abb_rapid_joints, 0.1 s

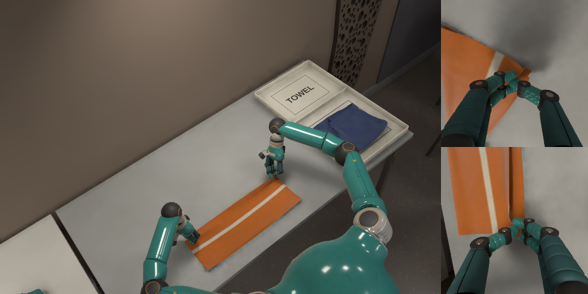R joints 97 58 -65 63 108 -96 29, 577 -234 831, -28 28 -92, 96 0 -29, 0, tips 0 0 141, 12 4 145, -12 4 145. L joints 94 68 -65 93 -83 83 70, 543 218 827, -5 -17 -98, 90 42 -12, 0, tips 0 0 141, 12 -5 145, -12 -1 143. Torso joints 385. Base. Camera -245 495 2367, 55 -32 -77, -57 -82 -7
T_ROB_R: MoveAbsJ [97.3,57.9,-64.8,62.6,107.8,-95.8,29.1], vmax, fine, tool0;
T_ROB_R: g_MoveTo 0.0;
T_ROB_R: Set_thumb [0.0,-0.4,141.5];
T_ROB_R: Set_index [11.5,4.4,145.3];
T_ROB_R: Set_middle [-11.5,4.3,145.2];
T_ROB_L: MoveAbsJ [94.2,68.4,-64.9,92.7,-82.6,82.7,70.4], vmax, fine, tool0;
T_ROB_L: g_MoveTo 0.0;
T_ROB_L: Set_thumb [0.0,-0.2,140.6];
T_ROB_L: Set_index [11.5,-4.7,145.2];
T_ROB_L: Set_middle [-11.5,-1.5,143.2];
Set_torso [384.9];
Set_base [0.0,0.0,0.0];

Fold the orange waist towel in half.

T_ROB_R: MoveAbsJ [97.7,57.7,-64.9,62.3,107.3,-95.7,29.0], vmax, fine, tool0;
T_ROB_R: Set_thumb [0.0,-7.4,142.5];
T_ROB_R: Set_index [11.5,8.4,144.3];
T_ROB_R: Set_middle [-11.5,8.3,144.2];
T_ROB_L: MoveAbsJ [94.3,68.2,-64.9,92.3,-82.6,82.9,69.7], vmax, fine, tool0;
T_ROB_L: Set_thumb [0.0,7.8,142.6];
T_ROB_L: Set_index [11.5,-8.7,144.2];
T_ROB_L: Set_middle [-11.5,-8.5,144.2];
Set_base [0.1,0.0,0.0];
